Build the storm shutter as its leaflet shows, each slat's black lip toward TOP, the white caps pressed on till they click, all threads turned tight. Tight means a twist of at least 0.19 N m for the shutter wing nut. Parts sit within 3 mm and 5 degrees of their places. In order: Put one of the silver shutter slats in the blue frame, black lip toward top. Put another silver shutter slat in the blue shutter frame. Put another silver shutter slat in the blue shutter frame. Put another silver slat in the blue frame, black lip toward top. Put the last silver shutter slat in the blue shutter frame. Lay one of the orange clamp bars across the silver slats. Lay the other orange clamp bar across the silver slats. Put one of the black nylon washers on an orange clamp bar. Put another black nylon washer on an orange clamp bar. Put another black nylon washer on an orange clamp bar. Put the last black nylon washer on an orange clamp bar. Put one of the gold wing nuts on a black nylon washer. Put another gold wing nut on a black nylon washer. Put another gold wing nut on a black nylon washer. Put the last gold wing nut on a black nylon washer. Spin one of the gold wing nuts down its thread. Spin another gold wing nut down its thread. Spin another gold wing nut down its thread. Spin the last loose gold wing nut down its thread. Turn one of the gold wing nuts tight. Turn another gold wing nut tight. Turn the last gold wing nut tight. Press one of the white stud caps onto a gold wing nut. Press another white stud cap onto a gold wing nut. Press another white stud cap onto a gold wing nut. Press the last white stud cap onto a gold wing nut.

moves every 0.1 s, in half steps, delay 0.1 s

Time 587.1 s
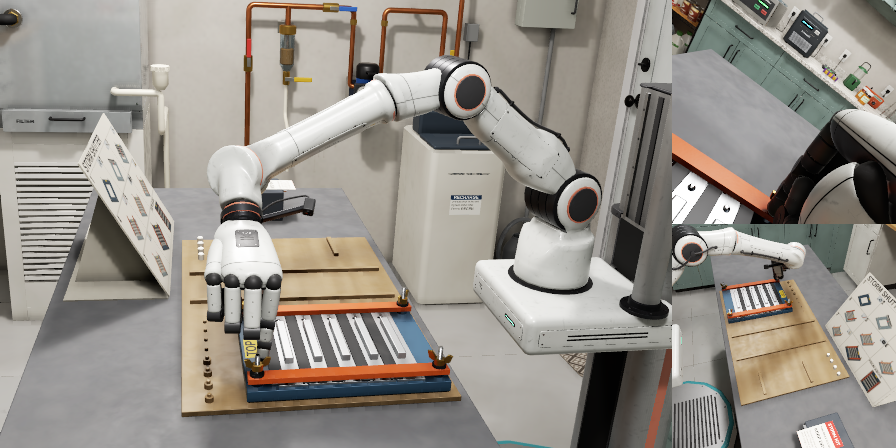C520 R482645504505597476517476404000t530563614i525567677m509562606r486557594l469555585e559555591

R508496469
R496498467i500502501
R482498473i499504501
R472498482
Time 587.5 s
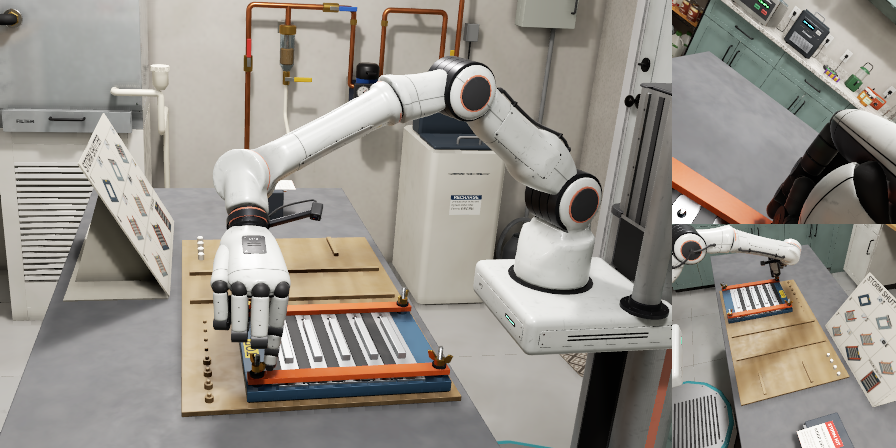C520 R483645497505597477517476404000t530562614i525566676m509562606r486557594l469555585e557559587

R468498496i500502501
R466498509i499504501
R471496522
R480496530
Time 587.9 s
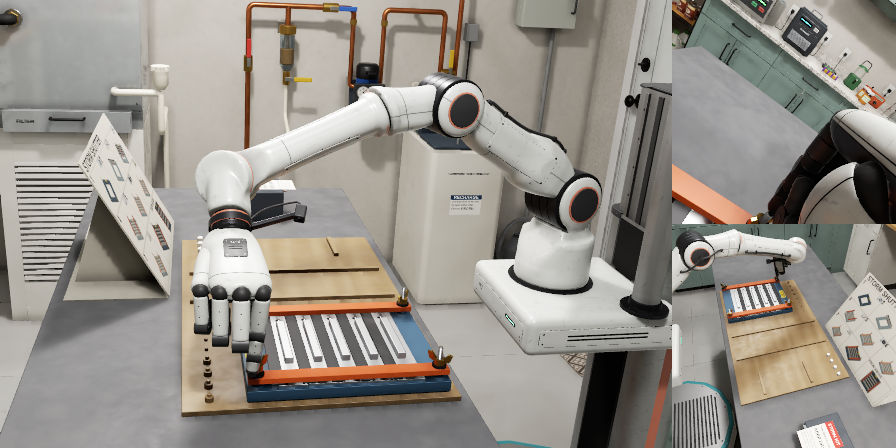C520 R476645496505597477517476404000t530563614i524571678m509562606r486557594l469555585e553565587

R495498536i500497499
R509498538i501496499
R522498531i501495499
R529498522
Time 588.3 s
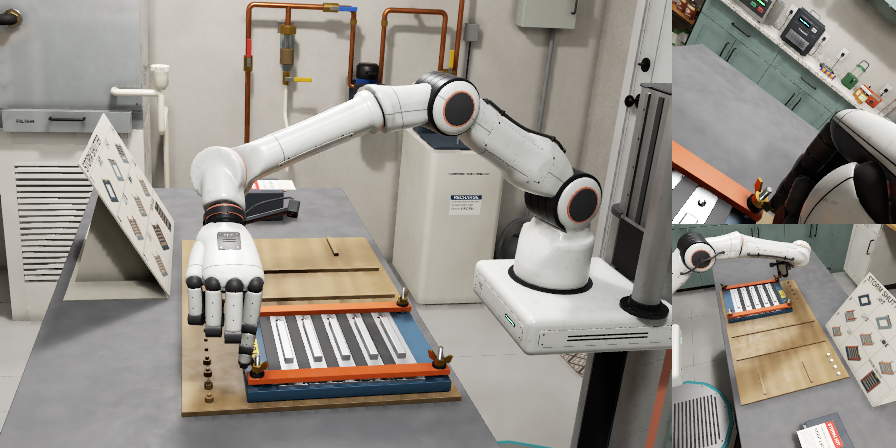C520 R475645503504597476517476405000t530563614i524572678m509562606r486557594l469555585e553563590

R537498509i500498499
R539498495i500498499
R533498482
R520498474i500501500
